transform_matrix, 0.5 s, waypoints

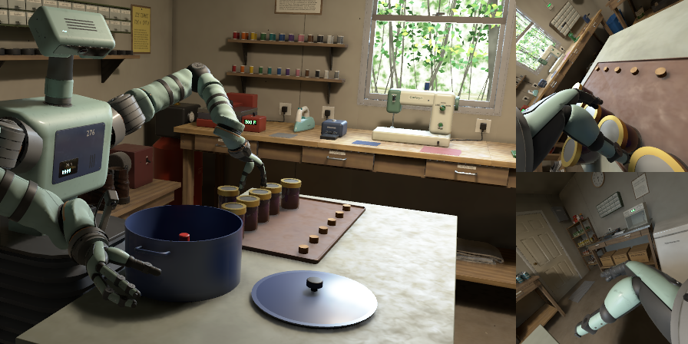R 555 -424 208, 92 18 -34, 19 -98 0, 81, tips 13 -10 103, 20 86 105, 5 88 105. L 410 408 156, -1 -1 -100, -39 -92 1, 81, tips 13 10 103, 20 -88 105, 6 -89 105. Base. Camera 979 -1097 571, -34 91 -23, 93 36 5
right matrix: 0.334 0.189 0.924 0.555 0.067 -0.982 0.176 -0.424 0.940 0.003 -0.340 0.208; gripper: 0.081; thumb: 0.013 -0.010 0.103; index: 0.020 0.086 0.105; middle: 0.005 0.088 0.105
left matrix: 0.922 -0.388 -0.005 0.410 -0.388 -0.921 -0.013 0.408 0.000 0.014 -1.000 0.156; gripper: 0.081; thumb: 0.013 0.010 0.103; index: 0.020 -0.088 0.105; middle: 0.006 -0.089 0.105
base: 0.000 0.000 0.000

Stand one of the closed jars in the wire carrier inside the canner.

right matrix: 0.334 0.188 0.924 0.555 0.066 -0.982 0.176 -0.425 0.940 0.002 -0.340 0.208; thumb: 0.013 -0.011 0.103; index: 0.020 0.088 0.105
left matrix: 0.919 -0.395 0.000 0.428 -0.395 -0.919 -0.003 0.615 0.001 0.002 -1.000 0.139; thumb: 0.013 0.009 0.103; index: 0.020 -0.089 0.104; middle: 0.006 -0.088 0.105
